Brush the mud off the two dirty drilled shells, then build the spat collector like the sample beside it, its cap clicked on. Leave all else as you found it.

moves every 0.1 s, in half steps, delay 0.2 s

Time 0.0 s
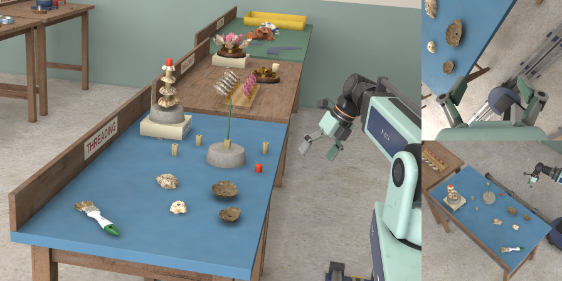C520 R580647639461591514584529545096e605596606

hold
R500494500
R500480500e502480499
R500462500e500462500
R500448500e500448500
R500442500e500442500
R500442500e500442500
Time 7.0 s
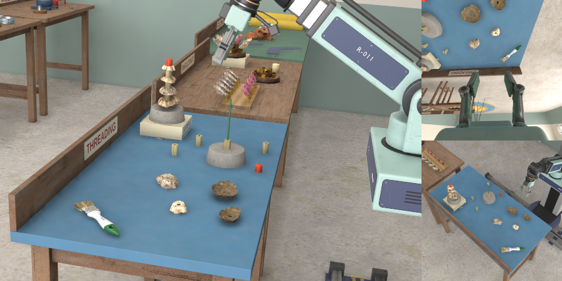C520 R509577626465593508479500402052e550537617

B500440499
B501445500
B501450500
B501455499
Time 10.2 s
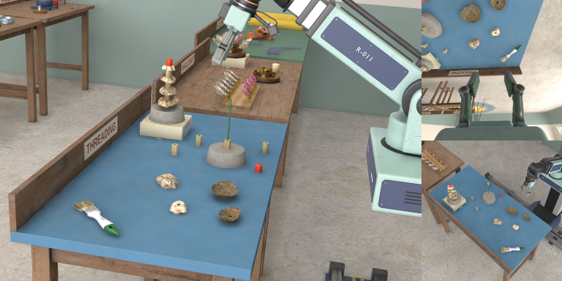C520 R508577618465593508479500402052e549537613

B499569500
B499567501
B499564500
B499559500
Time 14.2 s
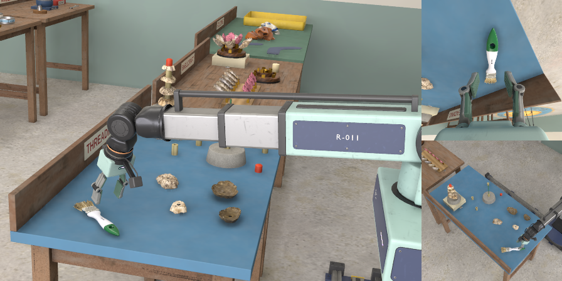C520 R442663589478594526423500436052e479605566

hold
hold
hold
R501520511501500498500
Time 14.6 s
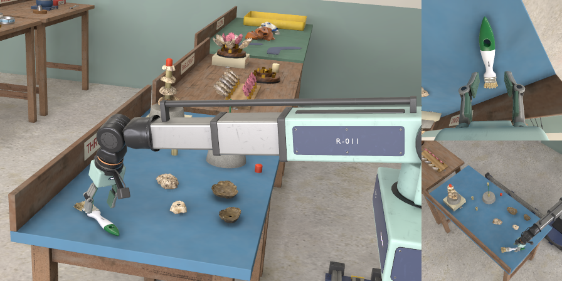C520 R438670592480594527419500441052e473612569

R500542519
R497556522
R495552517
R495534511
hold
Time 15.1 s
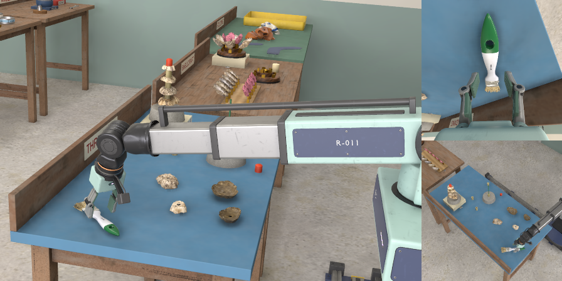C520 R438676594481594527419500441052e472617571

hold
hold
R501500498500500500460
R501500498500500500460
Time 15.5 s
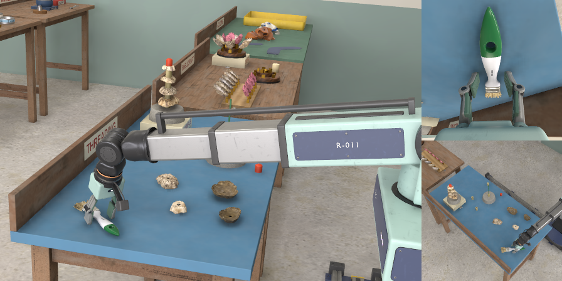C520 R437680596481594527419500441052e471621572

R500500500500500500460
R500502500501500498460
R499504502501500498479
hold
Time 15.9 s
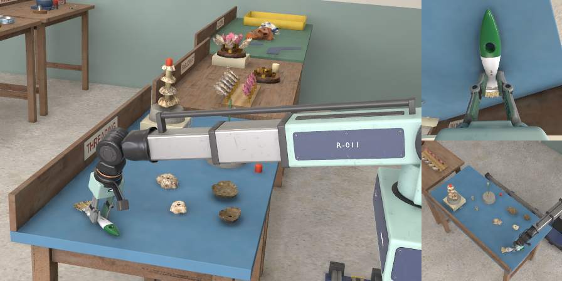C520 R437680595480594527419500441019e471621572

hold
hold
R515466507502490494500
R534430512502480488500
R566414522503460478500
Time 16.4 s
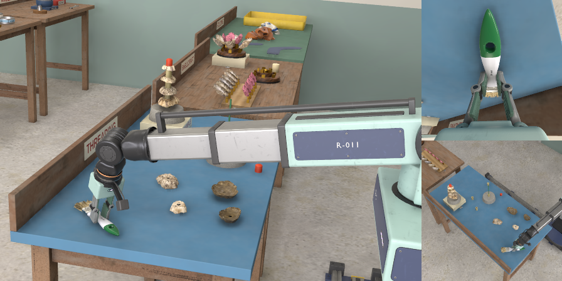C520 R437679596481594527419501441019e471621572

R594428529504446468500
R608444537503436461500
R614448539504432459500
R616448539505430457500
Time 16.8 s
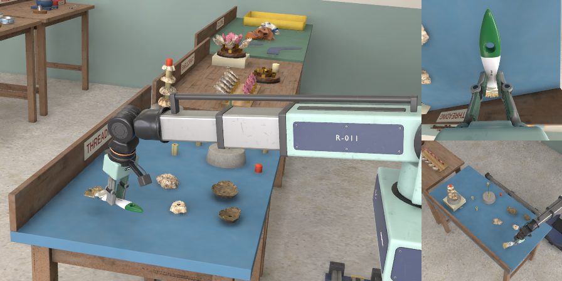C520 R449666600488596525438512423019e478609575

R616450539505430457500
R616450539505430457500
R616454539505430457500
R617460540507430458500
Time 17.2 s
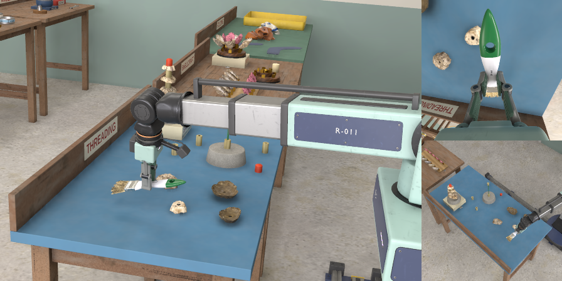C520 R470657606502597525480525405019e490601581

R619470543507430458500
R623480544505430457500
R623488544505430457500
R623494544504432459500
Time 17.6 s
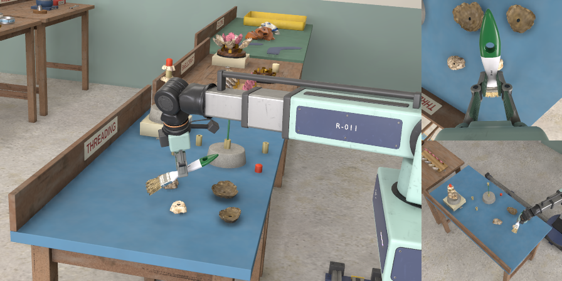C520 R491651614514594532528527408019e503596584

R623496544506432460500
R623496544506432460500
R619494543506432460500
R604494536505440464500
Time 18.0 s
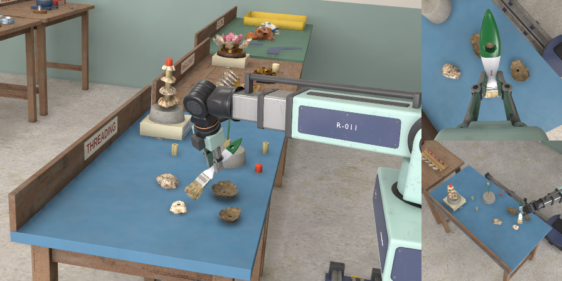C520 R513649622521588541568517429019e519597584

R583496530503452470500
R551498518501470482500
R522498509
R506498502501496498500
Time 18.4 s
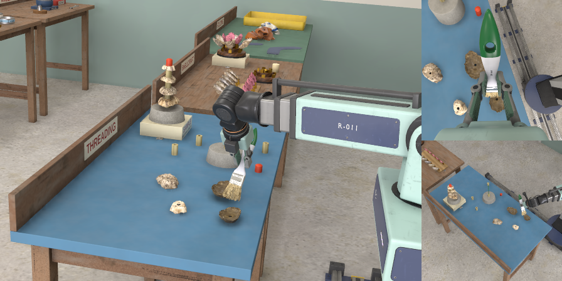C520 R530649628523583551590501457019e536599584

hold
R500500500
R500502500
R497514497
R495528494
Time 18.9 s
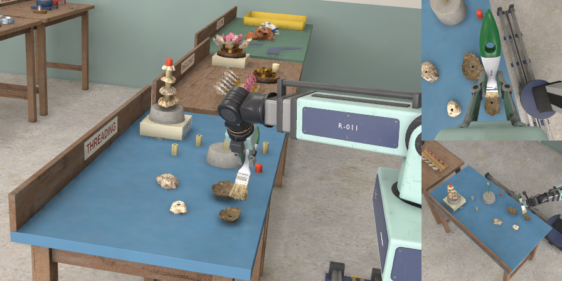C520 R532648628523582552592500461019e538599583

R494536492
R493538488
R487528473
R481518459
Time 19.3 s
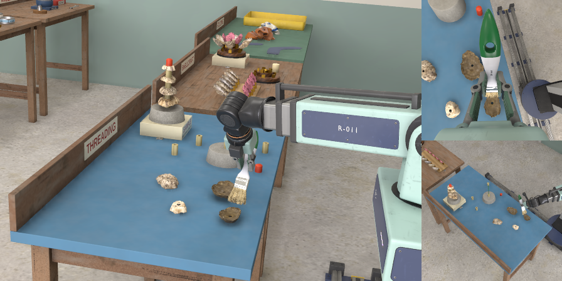C520 R531652628523582552592500461019e538602583

R478506449
R481500452
R493502481
R505506516
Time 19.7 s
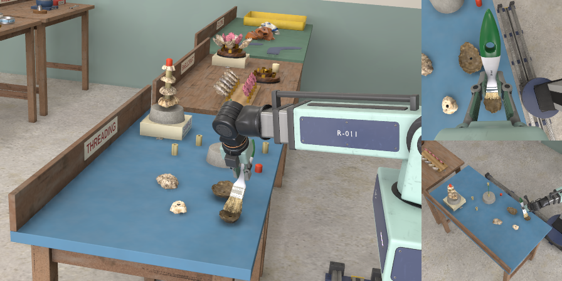C520 R528656622523582553592500461019e536605578

R518504543
R520496550
R509494519
R493500483
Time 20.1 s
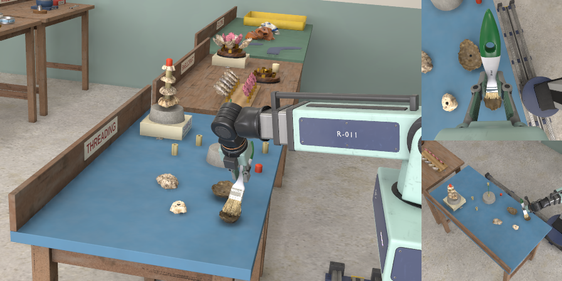C520 R528657622523582552592500460019e536605578

R480500454
R481498452
R493502481
R507506517
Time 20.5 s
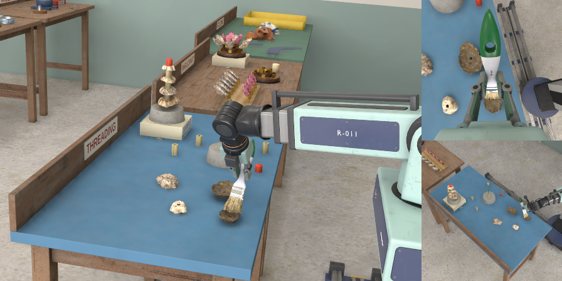C520 R528656622523582552592500461019e536605578

R518504543
R520496550
R509494519
R493500483
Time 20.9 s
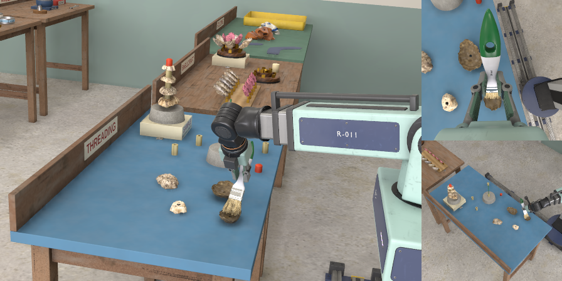C520 R529657623523582552592500460019e537605580

R480500454
R481498452
R493502481
R507508517
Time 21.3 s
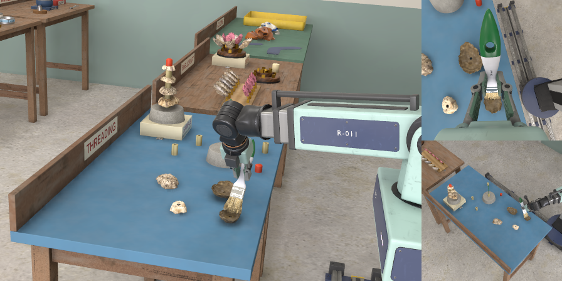C520 R528656622523582552592500461019e536605578

R518504543
R520496550
R509494519
R493500483
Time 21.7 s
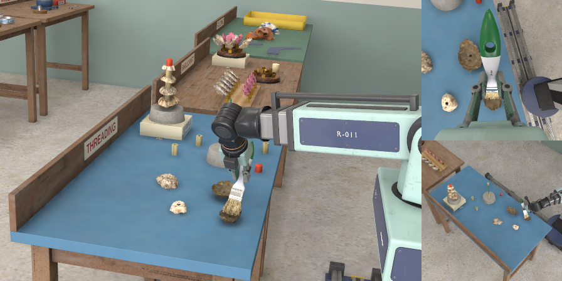C520 R529657622523582552592500460019e536605578

R480500454
R479498452
R491502481
R507506517
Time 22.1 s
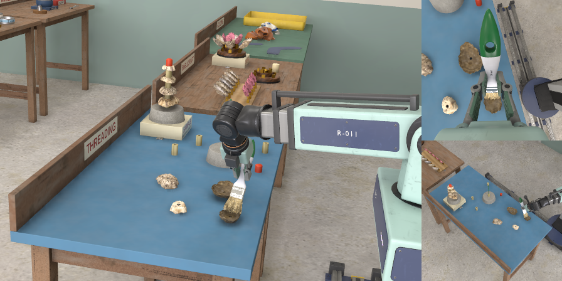C520 R528656621523582552592500461019e535605576

R518504543
R520496550
R509494519
R493500483
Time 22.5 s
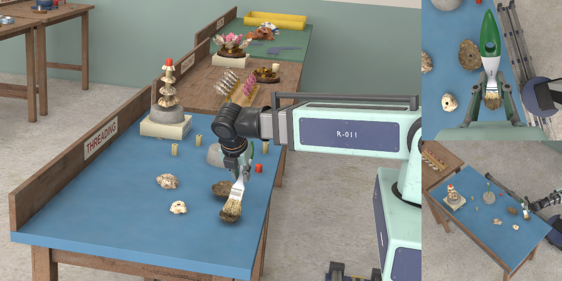C520 R529657622523582552592500460019e536605578

R482500455
R481498452
R493502481
R505508516
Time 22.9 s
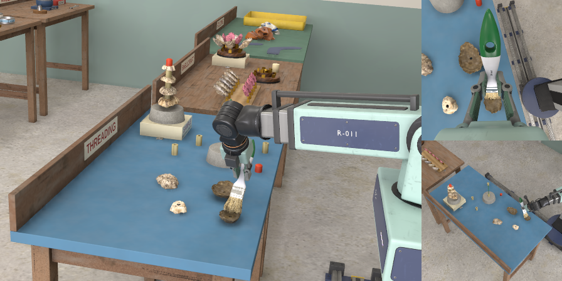C520 R528656622523582552592500461019e536605578

R518504543
R522494553
R517490539
hold
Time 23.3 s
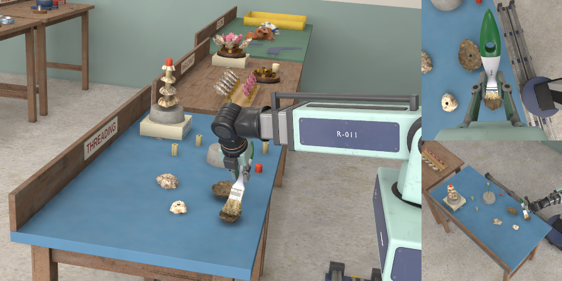C520 R528657622523582552592500460019e536606578

hold
hold
hold
R493504481
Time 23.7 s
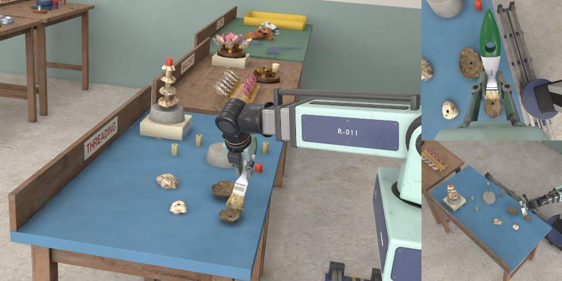C520 R531656627523582552592500460019e537605582

R484506462502500499500
R478504447
R479498452
R493502481
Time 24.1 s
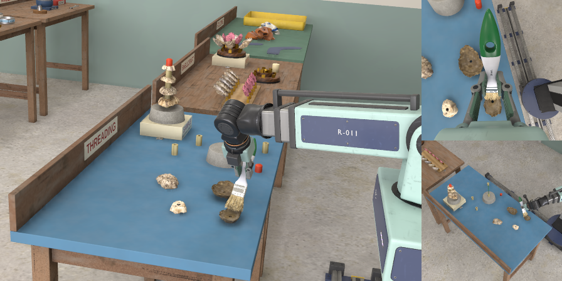C520 R530656624523582553592500460019e536605580

R508506515
R520504544
R520496550
R508496521
